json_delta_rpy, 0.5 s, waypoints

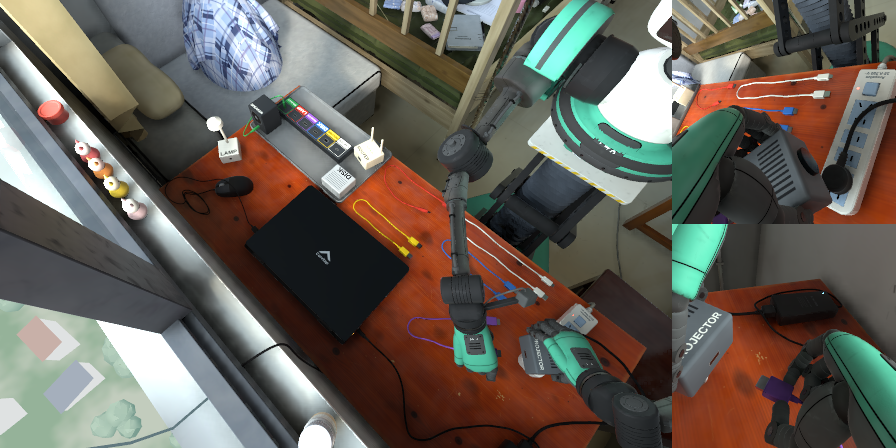R 604 94 93, -30 24 -92, 70 71 -4, 7, tips 18 31 106, 18 62 108, 7 43 65, -10 41 58, -21 40 53. L 520 185 121, 2 0 -100, 74 67 1, 69, tips 16 -5 124, 21 -90 126, 4 -90 125, -13 -90 122, -28 -92 108. Base. Camera 843 -87 878, -27 -31 -91, -70 71 -3

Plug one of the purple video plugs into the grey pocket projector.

{"right": {"position": {"x": -3.4, "y": 7.0, "z": 5.5}, "rotation": {"roll": 0.3, "pitch": 0.3, "yaw": 1.4}, "grip": 0.00, "thumb": {"thumb_x": -0.4, "thumb_y": 5.5, "thumb_z": -3.1}, "index": {"index_x": 1.1, "index_y": -7.5, "index_z": -4.0}, "middle": {"middle_x": 0.0, "middle_y": 1.8, "middle_z": -2.3}, "ring": {"ring_x": 0.1, "ring_y": 1.5, "ring_z": -2.2}, "little": {"little_x": 0.0, "little_y": 1.0, "little_z": -1.7}}, "left": {"position": {"x": -0.3, "y": -0.2, "z": 1.1}, "rotation": {"roll": -0.1, "pitch": -0.1, "yaw": 0.0}, "grip": 0.57, "thumb": {"thumb_x": 0.9, "thumb_y": -61.0, "thumb_z": -21.0}, "index": {"index_x": -1.0, "index_y": 35.3, "index_z": -5.3}, "middle": {"middle_x": -0.1, "middle_y": 18.8, "middle_z": -3.1}, "ring": {"ring_x": 1.0, "ring_y": 8.5, "ring_z": -0.8}, "little": {"little_x": -0.3, "little_y": 1.5, "little_z": 0.2}}}
